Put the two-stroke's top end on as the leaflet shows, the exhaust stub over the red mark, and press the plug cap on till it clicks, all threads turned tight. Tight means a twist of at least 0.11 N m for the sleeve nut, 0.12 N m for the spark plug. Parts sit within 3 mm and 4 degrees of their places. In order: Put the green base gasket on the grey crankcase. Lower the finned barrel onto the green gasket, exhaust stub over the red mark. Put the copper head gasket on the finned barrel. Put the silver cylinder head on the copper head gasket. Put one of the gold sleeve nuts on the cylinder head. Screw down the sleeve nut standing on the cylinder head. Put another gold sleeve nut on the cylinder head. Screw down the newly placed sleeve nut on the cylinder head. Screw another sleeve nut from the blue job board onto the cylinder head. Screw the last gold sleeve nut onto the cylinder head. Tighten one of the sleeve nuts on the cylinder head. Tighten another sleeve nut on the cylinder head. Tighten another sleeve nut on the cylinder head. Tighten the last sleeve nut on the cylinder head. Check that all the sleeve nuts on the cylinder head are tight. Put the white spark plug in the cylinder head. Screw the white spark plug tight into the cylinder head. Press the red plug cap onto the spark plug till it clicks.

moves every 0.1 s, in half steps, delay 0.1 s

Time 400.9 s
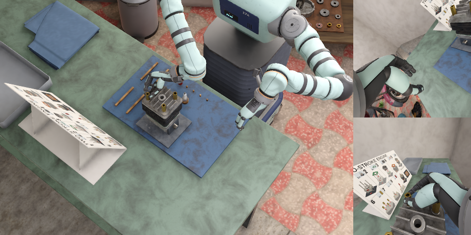C561 R467873481447565445428500569002t513528604i513548605m506538553e487822556 L550862445500600500574500567034t513484604i517437605m504437605e632852474

R502496504500516500500
hold
R500496504
R500496504498500500500
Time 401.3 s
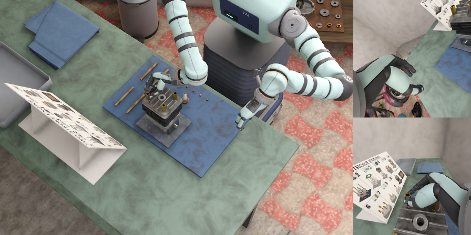C561 R467873481442565450435500576002t513528604i513548605m506538553e491824553 L550862445500600500574500567034t513484604i517437605m504437605e632852474

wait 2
Rt504522491i505477489
Rt501508497i501492497
Rt500499500i500501500
Rt500499500i500501500
Rt500499500i500501500
Rt500498500i500502500
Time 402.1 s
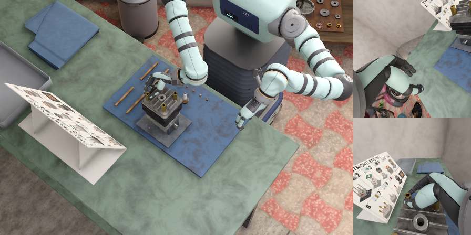C561 R467873481442564450435500576006t512526604i513551606m506538553e491824553 L550862445500600500574500567034t513484604i517437605m504437605e632852474

Rt501495500i500506500m500500501
Rt501494500i500508499m500501503
Rt500496500i499505499m500499504
Rm499498507
hold
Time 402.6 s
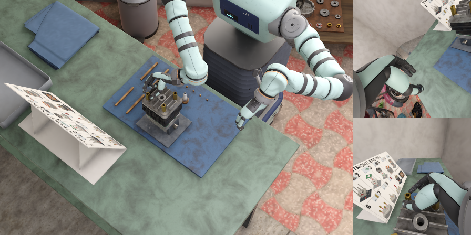C561 R467873481442564450435500576014t513521604i513557605m506538555e491824553 L550862445500600500574500567034t513484604i517437605m504437605e632852474

Rm500499504
Rm500500502
Rm500500502
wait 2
R500496504500498500500
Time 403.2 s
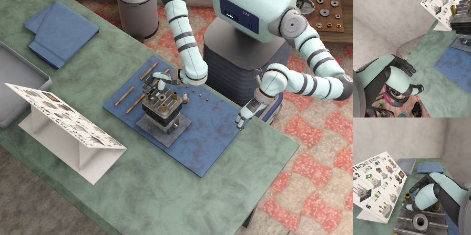C561 R467873481442564450435500576014t513520604i512558605m505536562e491824553 L550862445500600500574500567034t513484604i517437605m504437605e632852474

R500496504500494500500
R498496506500488500500
R498498506500480500500
R496498506500474500500
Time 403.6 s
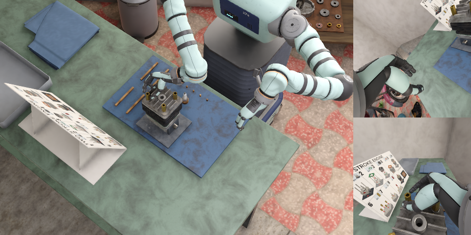C561 R467873481446564446429500571014t513520604i512558605m505536562e489823554 L551862445500600500574500567034t513484604i517437605m504437605e632852474

R496498506500468500500
R496496504500466500500
R496496504500466500500e450500532
R496498504500464498500
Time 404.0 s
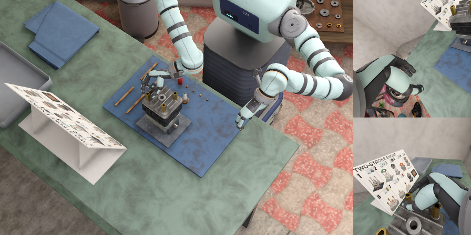C561 R467873481460564435414500552014t513520604i512558605m505536562e481820560 L550862445500600500574500567034t513484604i517437605m504437605e632852474

R496498504500464498500
R496496504500464500500
R496496504498464500500
R496496504498466500500
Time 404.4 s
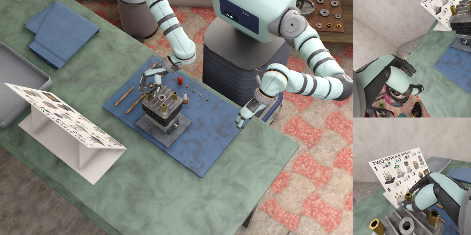C561 R466873481483564425403500522014t513520604i512558605m505536562e468820571 L550862445500600500574500567034t513484604i517437605m504437605e632852474

R496498504500466500500
R494498504500464500500
R494496504500464500500
R496498504500464498500
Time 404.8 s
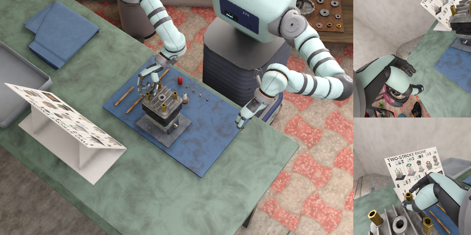C561 R466873481501565424400500499014t513520604i512558605m505536562e461822577 L550862445500600500574500567034t513484604i517437605m504437605e632852474

R496498502500464498500
R496496502500464500500
R496496502498464500500
R494498502498464500500
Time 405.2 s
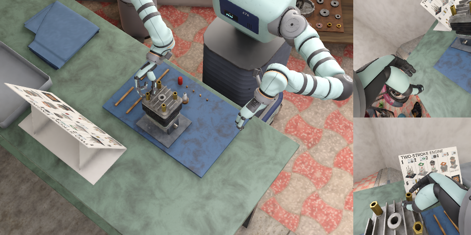C561 R466873480522565427404500471014t513520604i512558605m505536562e453826585 L550862445500600500574500567034t513484604i517437605m504437605e632852474

R494496502500464500500
R496498502500464498500
R498498500500464498500
R498496500500464500500e498498508
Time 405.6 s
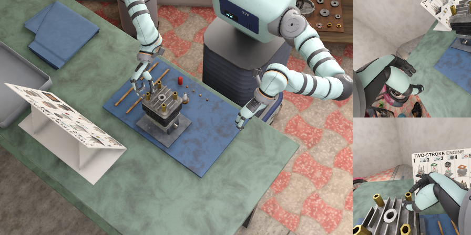C561 R466873480544565438418501443014t513520604i512558605m505536562e448831592 L550862445500600500574500567034t513484604i517437605m504437605e632852474

R498496500500464500500
R498496500498466500500
R496496500498466500500
R496498498500466500500
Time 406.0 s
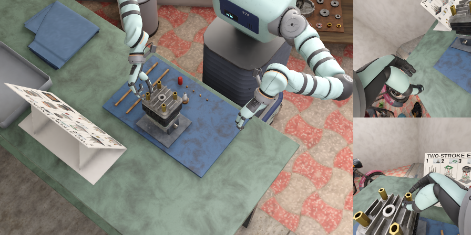C561 R465873480558565451435500424014t513520604i512558605m505536562e448831592 L551862445500600500574500567034t513484604i517437605m504437605e632852474

R500498500500464500500
R500498502498466498500
R500496502498470498500
R502496502498476500500
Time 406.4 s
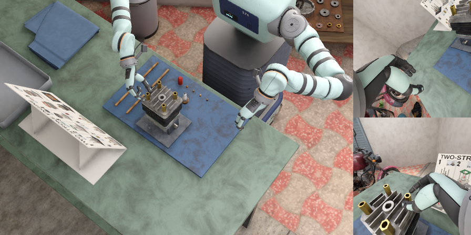C561 R465873480569564467456501410014t513520604i512558605m505536562e444845590 L550862445500600500574500567034t513484604i517437605m504437605e632852474

R504496502498482502500
R502498502500488502500
R500498502500494500500
hold
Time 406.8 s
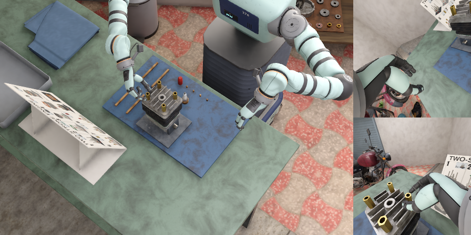C561 R465873480572564473465500406014t513520604i512558605m505536562e444849588 L550862445500600500574500567034t513484604i517437605m504437605e632852474

hold
hold
R502496504t500504501i500496501
hold
R502496506t500504500i501495500
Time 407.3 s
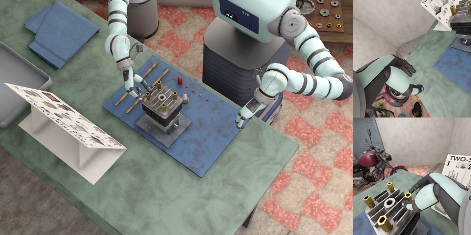C561 R465873480572564473465500406012t513522604i512557606m505536562e444849588 L550862445500600500574500567034t513484604i517437605m504437605e632852474

Rt500505500i501493500
Rt500505500i501493500
Rt500505500i501494500
Rt500505500i500499499
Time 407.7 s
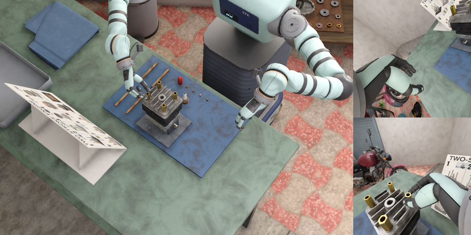C561 R465873480572564473465500406004t513527605i513551606m505536562e444848588 L550862445500600500574500567034t513484604i517437605m504437605e632852474

Rt500506498i501491497
Rt502518493i504479491m500500498
Rt503527486i506469484m500500497
R500498504t504530485i507467482
Rm500500497
Rt504529485
Rm500500497
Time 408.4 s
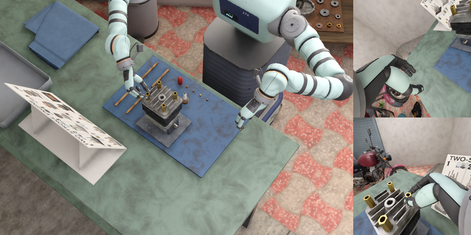C561 R465873480572564473465500406001t513529604i513549606m505536558e444848588 L550862445500600500574500567034t513484604i517437605m504437605e632852474

R500498504500502500500
R500498506500516500500
R502498508500530500500m500500497
R502496508500536500500e508440520
R504498508500536500500e522422508 Le494502498
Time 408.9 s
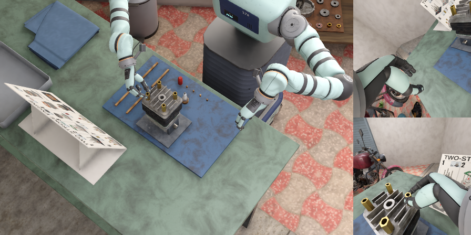C561 R465873480567564463451500413001t513529604i513549606m505536555e444840592 L550862445500600500574500567034t513484604i517437605m504437605e632852474

R504498506500534500500e534412498
R502498508502532500500m500501499e542416488
R504498508502532500500e530448492
R504498508502536500500e508488496
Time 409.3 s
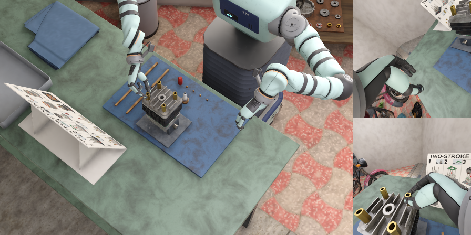C561 R466873481555565447431500428001t512530604i514550606m505537554e452824592 L551862445500600500574500567034t513484604i517437605m504437605e632852474

R504498508500538500500e498508494
R502498508498540500500e502506486
R502496508498540500500
R504496506500540500500
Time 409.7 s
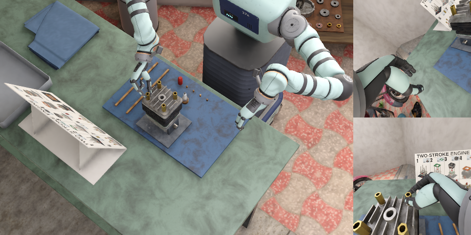C561 R466873481541564435415500447001t512530604i514550606m505537553e452824591 L550862445500600500574500567034t513484604i517437605m504437605e632852474

R504498506500538500500
R502498506500538500500t507528486
R502498506500540500500
R502498506500540500500
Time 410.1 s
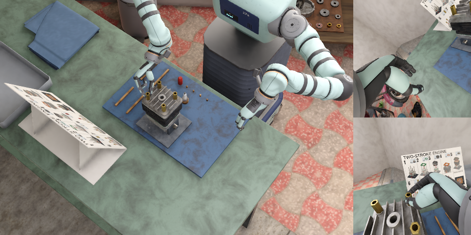C561 R466873481521564426404500473001t510530603i514550606m505537553e456821586 L551862445500600500574500567034t513484604i517437605m504437605e632852474

R502498506500528500500
R500498506500512500500
Rt509527486
hold
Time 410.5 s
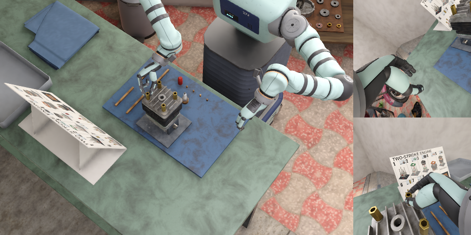C561 R466873481506564423400500493001t510531603i514550606m505537553e461819580 L551862445500600500574500567034t513484604i517437605m504437605e632852474

hold
hold
hold
hold
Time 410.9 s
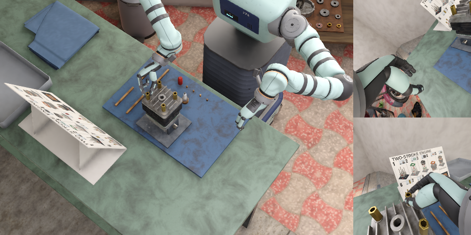C561 R466873481505564423400500493001t511530603i514550606m505537553e461819580 L551862445500600500574500567034t513484604i517437605m504437605e632852474

hold
hold
hold
Rt509528486
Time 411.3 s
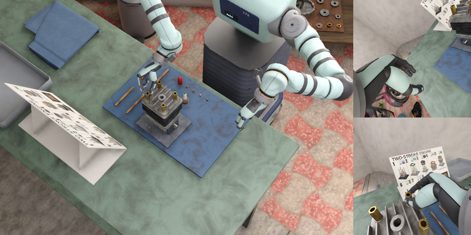C561 R466873481505564424400500493001t511530603i514550606m505537553e461819580 L551862445500600500574500567034t513484604i517437605m504437605e632852474

hold
Rt508524489i505472485
Rt503511497i501487496
Rt499500500i500501500
